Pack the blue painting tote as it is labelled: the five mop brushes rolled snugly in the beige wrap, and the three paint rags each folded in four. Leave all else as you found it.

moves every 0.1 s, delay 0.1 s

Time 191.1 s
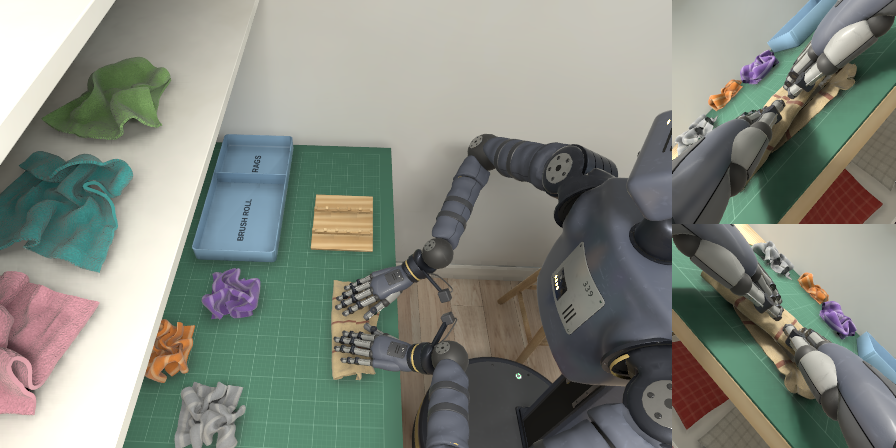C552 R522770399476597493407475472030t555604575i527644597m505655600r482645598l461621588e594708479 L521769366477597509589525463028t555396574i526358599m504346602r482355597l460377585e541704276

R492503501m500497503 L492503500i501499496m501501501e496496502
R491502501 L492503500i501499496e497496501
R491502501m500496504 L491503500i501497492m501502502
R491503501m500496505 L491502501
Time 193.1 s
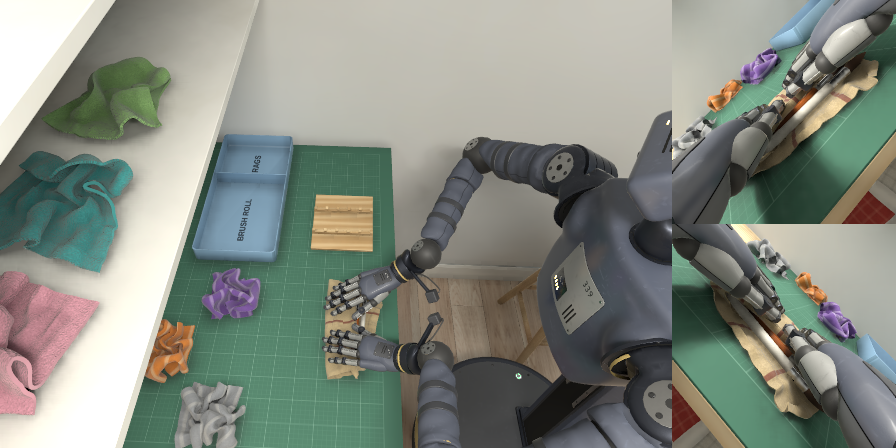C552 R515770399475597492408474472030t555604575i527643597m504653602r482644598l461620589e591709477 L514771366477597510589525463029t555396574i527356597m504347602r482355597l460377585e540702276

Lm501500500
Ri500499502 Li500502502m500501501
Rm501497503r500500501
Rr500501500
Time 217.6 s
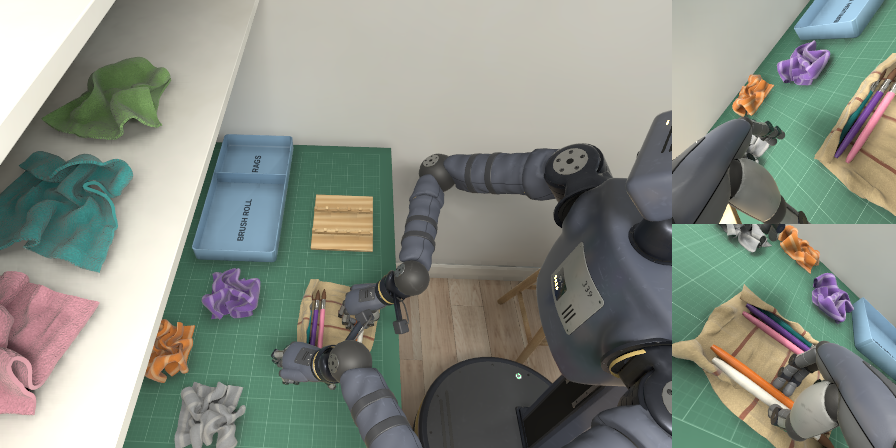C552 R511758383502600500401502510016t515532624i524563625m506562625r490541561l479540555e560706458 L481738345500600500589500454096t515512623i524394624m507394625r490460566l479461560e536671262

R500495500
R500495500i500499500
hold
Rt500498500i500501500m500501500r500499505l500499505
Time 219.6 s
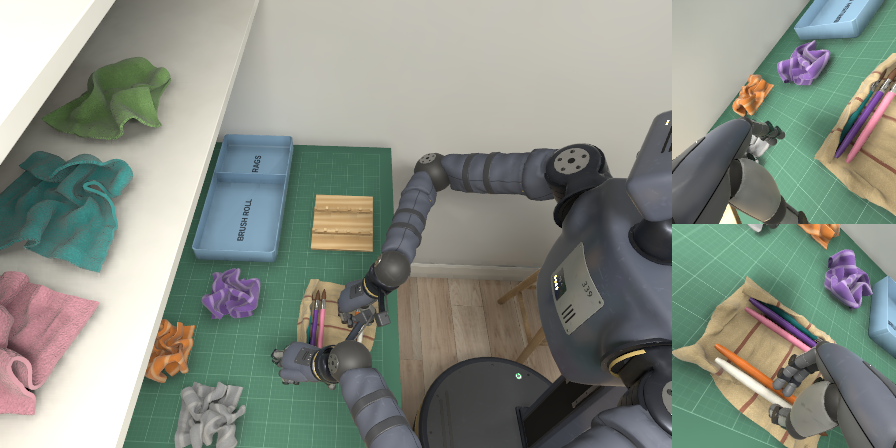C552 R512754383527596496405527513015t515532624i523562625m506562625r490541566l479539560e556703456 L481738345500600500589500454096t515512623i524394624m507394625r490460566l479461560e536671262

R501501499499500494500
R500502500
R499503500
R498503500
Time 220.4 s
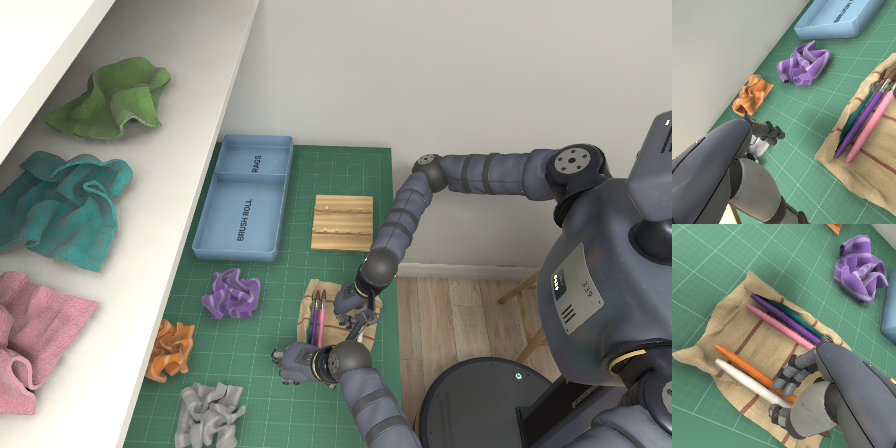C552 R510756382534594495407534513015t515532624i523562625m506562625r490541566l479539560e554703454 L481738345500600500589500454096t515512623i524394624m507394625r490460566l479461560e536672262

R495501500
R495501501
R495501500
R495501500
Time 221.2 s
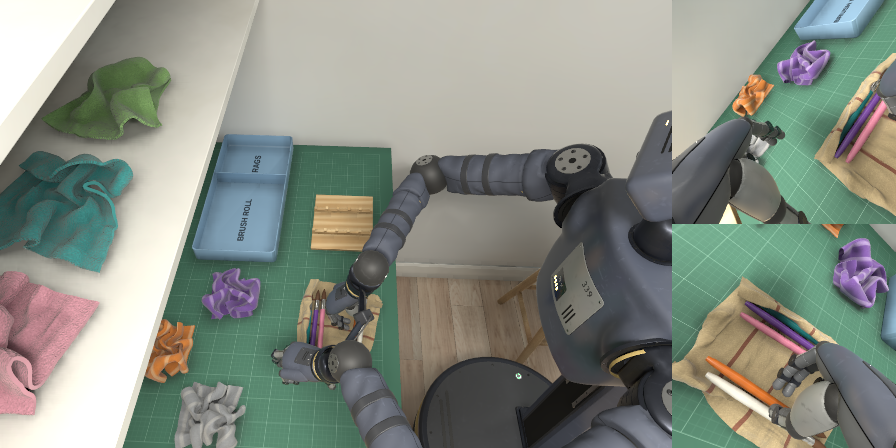C552 R506757383534594495407534513015t515532624i523562625m506562625r490541566l479539560e553702453 L481738345500600500589500454096t515512623i524394624m507394625r490460566l479461560e536672262

R496502500501501501500
R496501500
R498501500500500501500
hold
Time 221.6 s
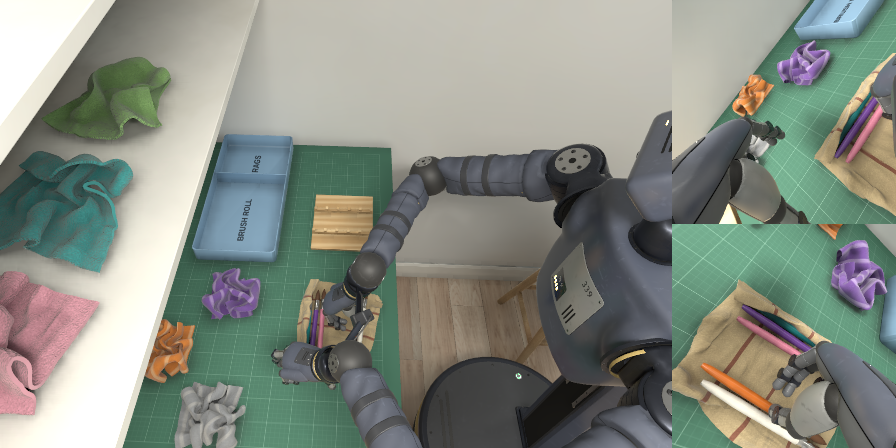C552 R504757383533594496407533514015t515532624i523562625m506562625r490541566l479539560e553703452 L481738345500600500589500454096t515512623i524394624m507394625r490460566l479461560e536672262

hold
hold
R503495500
R507491500500500499500
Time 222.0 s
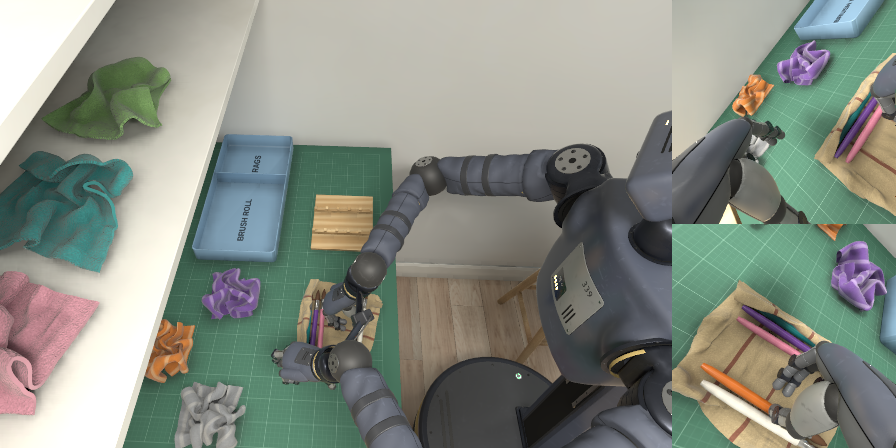C552 R504757383532595495406533514015t515532624i523562625m506562625r490541566l479539560e553703452 L481738345500600500589500454096t515512623i524394624m507394625r490460566l479461560e536672262

R510491500
R513494500500500499500
R514498499
R513500499
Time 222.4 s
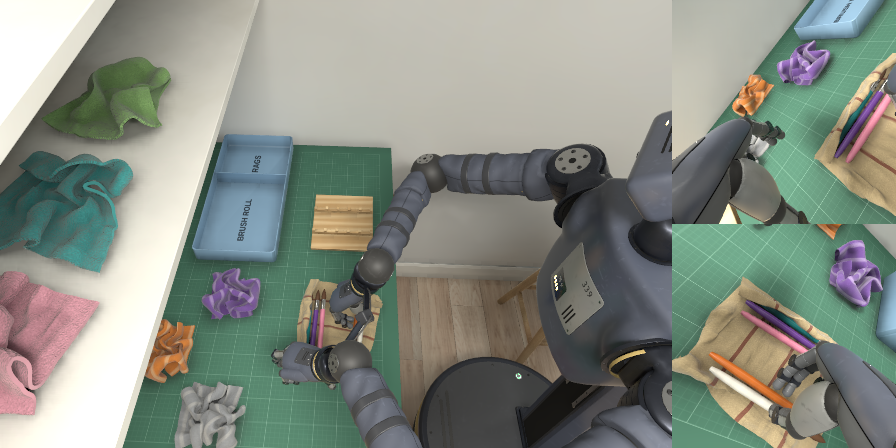C552 R509754383533594495407534514015t515532624i523562625m506562625r490541566l479539560e553702454 L481738345500600500589500454096t515512623i524394624m507394625r490460566l479461560e536672262

R509502500
R504504500
R500504500
R498504500
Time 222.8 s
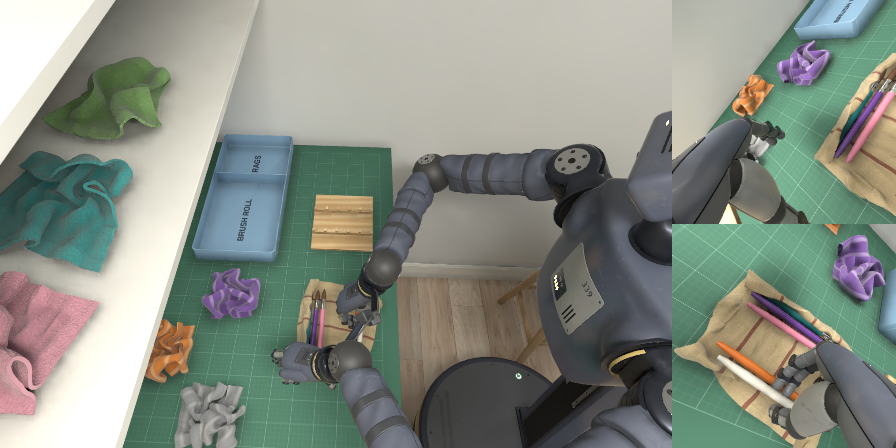C552 R512755382533594495407534514015t515532624i523562625m506562625r490541566l479539560e555703454 L481738345500600500589500454096t515512623i524394624m507394625r490460566l479461560e536672262

R497502500
R496501500
R495501500
R494501500
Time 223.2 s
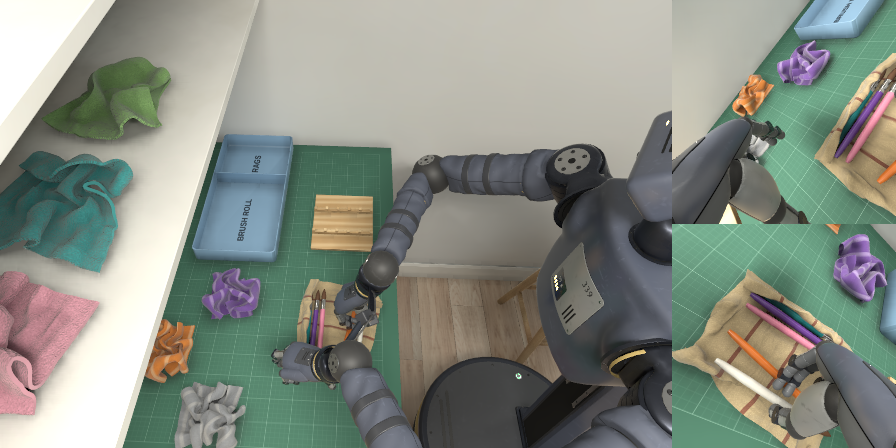C552 R511756383534594495407534514015t515532624i523562625m506561625r490541566l479539560e555703454 L481738345500600500589500454096t515512623i524394624m507394625r490460566l479461560e536672262

R494500500
R494500500
R494501500
R495502500m500503501
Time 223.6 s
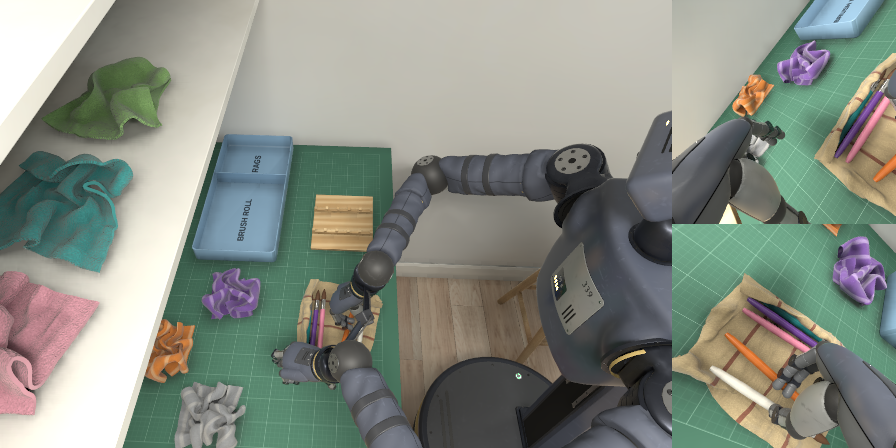C552 R508756383534594495407534514014t515532624i523562625m506560625r490541566l479539560e554703453 L481738345500600500589500454096t515512623i524394624m507394625r490460566l479461560e536672262

R495503500
R495503500i501501501m501504501
R495503501m501505502
R495504501500500501500i501503501
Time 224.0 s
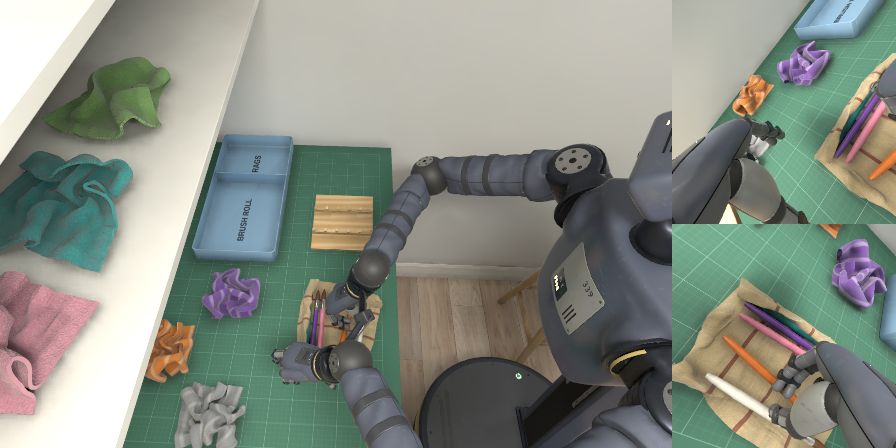C552 R506756383533594495407534514012t515532624i523559624m506559624r490541566l479539560e553703452 L481738345500600500589500454096t515512623i524394624m507394625r490460566l479461560e536672262

R495505501m501506502
R496505500i501505502m500507503
R498505500500500500500i501506502
Ri501507502m500509504
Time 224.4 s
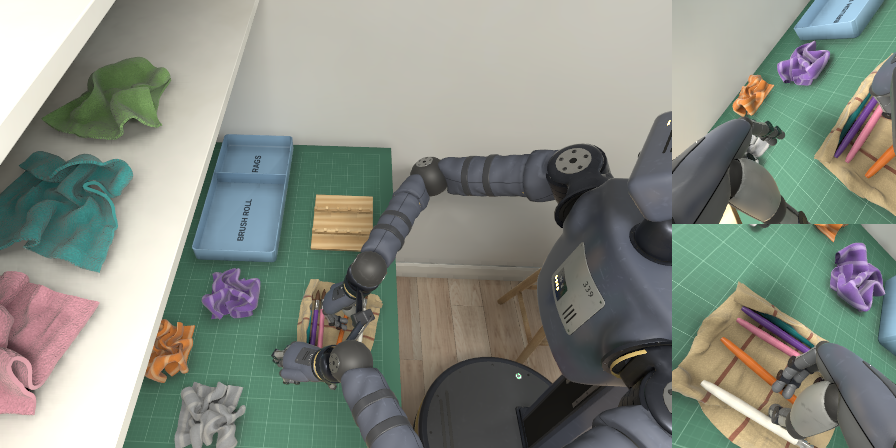C552 R504757383532595495406532514011t515532624i523558625m506559623r490541566l479539560e553703452 L481738345500600500589500454096t515512623i524394624m507394625r490460566l479461560e536672262

Ri501508502
Rm501510504
Ri501509502
Rm501510504
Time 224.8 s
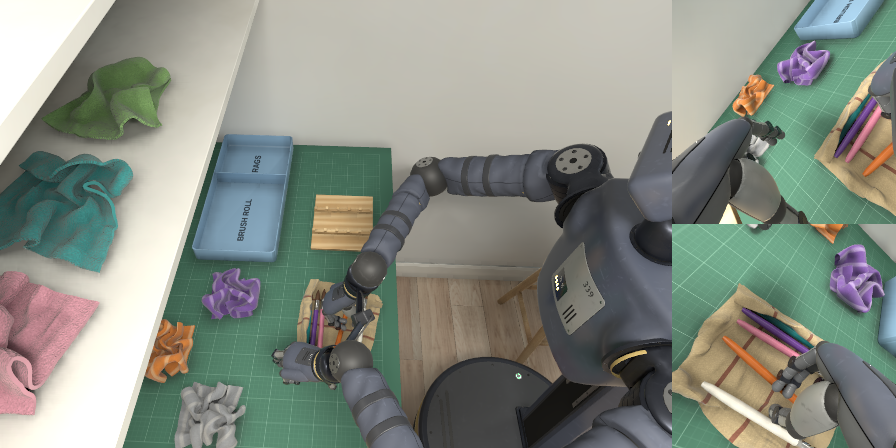C552 R504756382531595495406532513012t515532624i523559625m506560624r490541566l479539560e553703452 L481738345500600500589500454096t515512623i524394624m507394625r490460566l479461560e536672262

Rm501510505
R500505502t500499500i501509502m501511505
R500502502
R499500502500500500500t500498500i501509501m501512504
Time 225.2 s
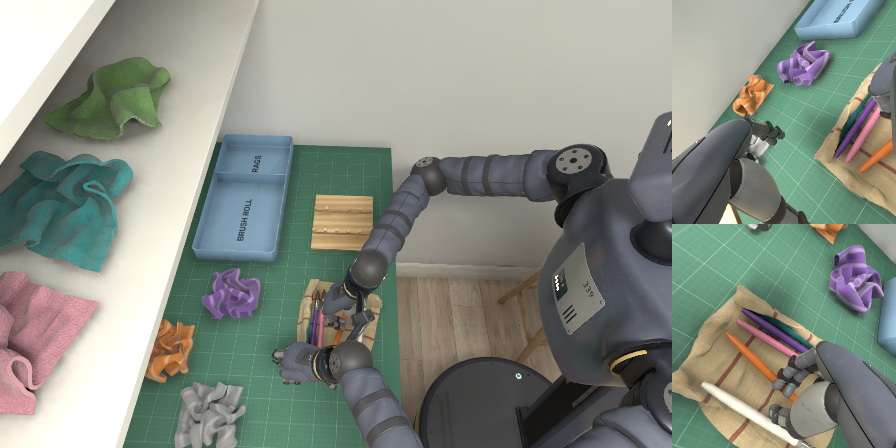C552 R504756382531595495406532513015t515532624i524563626m506561625r490541566l479539560e553703452 L481738345500600500589500454096t515512623i524394624m507394625r490460566l479461560e536672262

R497499501501501503500m500511503
R497499500501503507500t500498500i501507500m500511502e500498502
R497500499502505511500i501504500m500508501
R497501500503505514500t500498500i500498499m500506500
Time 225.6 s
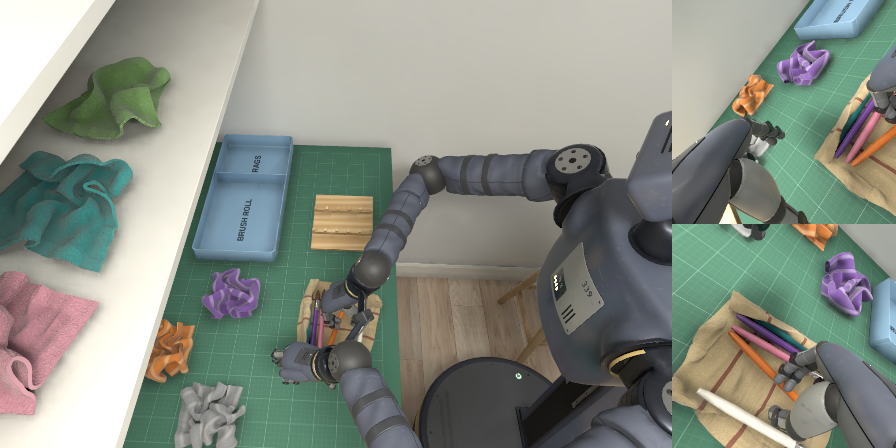C552 R502755383524597496404524517026t515530624i525571626m506570628r490541566l479539560e553702452 L481738345500600500589500454096t515512623i524394624m507394625r490460566l479461560e536672262

R498502499503505516500i499495499m500503499
R498502499503505516500i499495499m500500499
R499503499502504510500i499497500m500493498
R500505499501502505500m500492498
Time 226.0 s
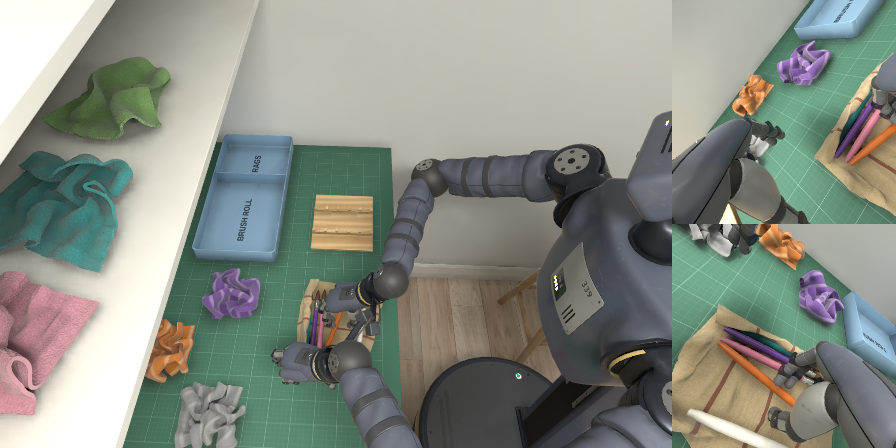C552 R500756382502600500403502524027t514528624i524567625m507574627r490541566l479539560e554705452 L481738345500600500589500454096t515512623i524394624m507394625r490460566l479461560e536672262

R499506499
R499506500
hold
hold
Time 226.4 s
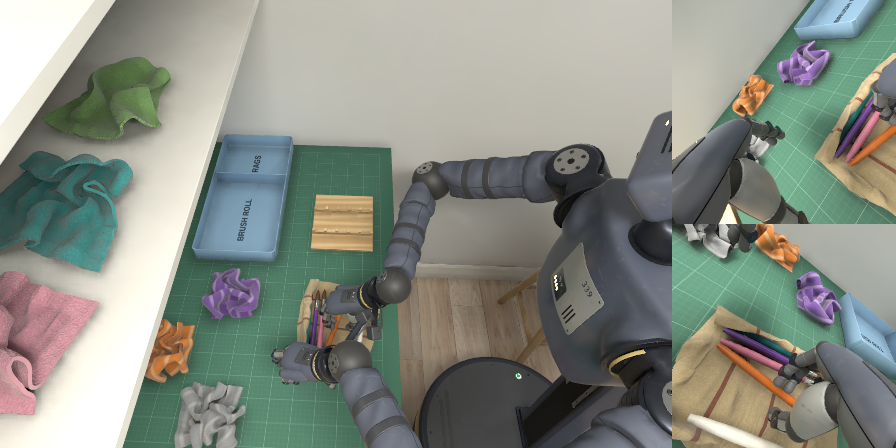C552 R499757382499600500403499525023t514528624i524566626m506566625r490541566l479539560e555706451 L481738345500600500589500454096t515512623i524394624m507394625r490460566l479461560e536672262

Rm500499500
Ri500499499
Rm500499501
R502500500
R502497500t501499500
R501496500i500501500
R499494500i500501501
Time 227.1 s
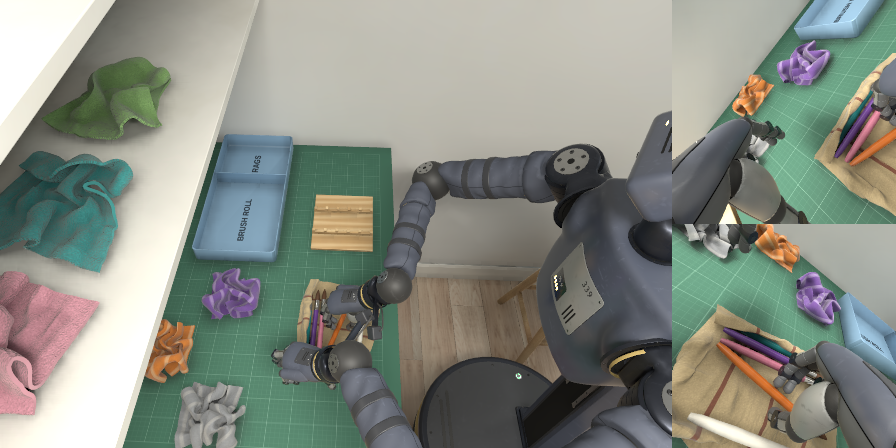C552 R500757382499600500403499525022t515528624i524565625m507566626r490541566l479539560e555706451 L481738345500600500589500454096t515512623i524394624m507394625r490460566l479461560e536672262

R496495500500502500500m500501500
R493498500500504500500
R492499500500505500500
R492499500500504500500
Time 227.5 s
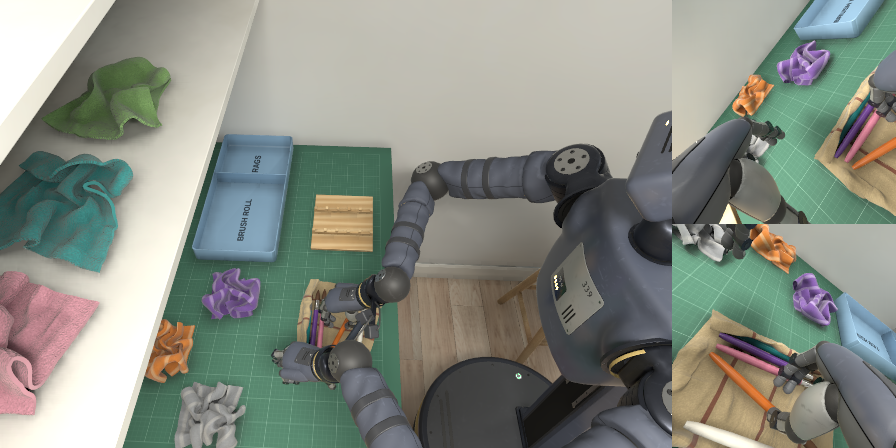C552 R498755382499600500404499528024t515527624i524566626m507566626r490541566l479539560e554706450 L481738345500600500589500454096t515512623i524394624m507394625r490460566l479461560e536672262

R495500500
R498500500500501500500
hold
hold
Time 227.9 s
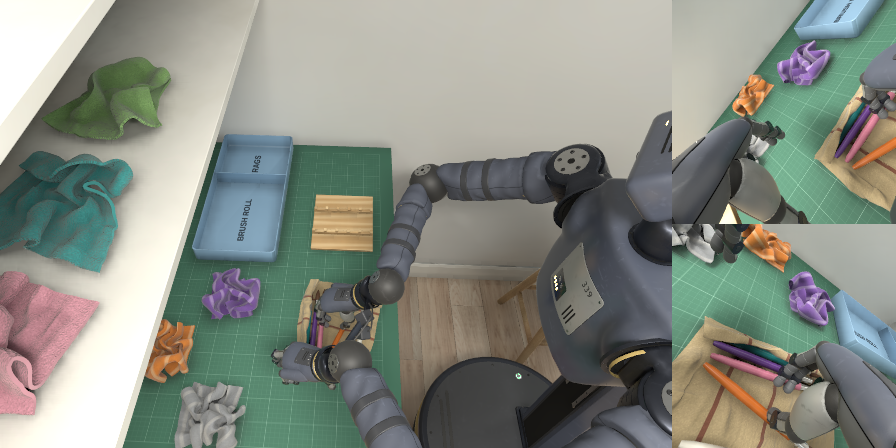C552 R496755382500600500405500532024t515527624i524566626m507567626r490541566l479539560e553706449 L481738345500600500589500454096t515512623i524394624m507394625r490460566l479461560e536672262

R504500498500503500500e498499498 L499501493
R508500497500507500500 L499502486
R509500497500508500500 L499503483
R509501497500508500500 L499503484
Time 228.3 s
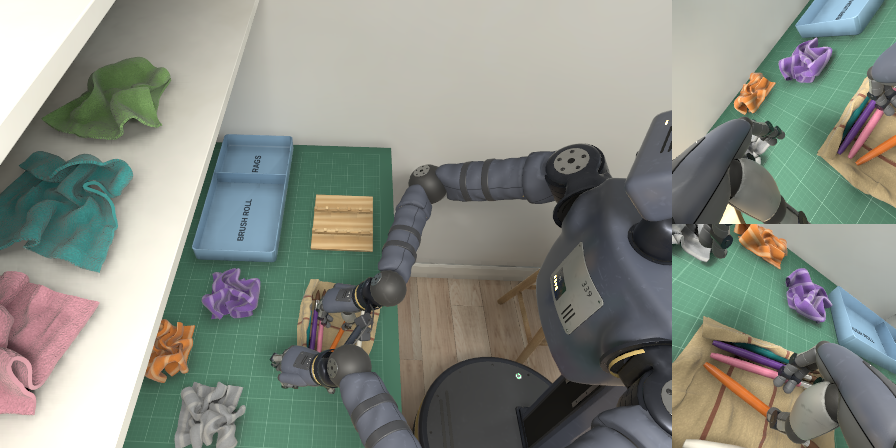C552 R498755382500600500407500537024t515527624i524566626m507567626r490541566l479539560e552706447 L480738342500600500589500454096t515512623i524394624m507394625r490460566l479461560e537672260

R506503498500505500500 L499502488
R503505499500502500500 L499501492e503498495
R501506500 L500501495e501497498
R500507500 L500501496
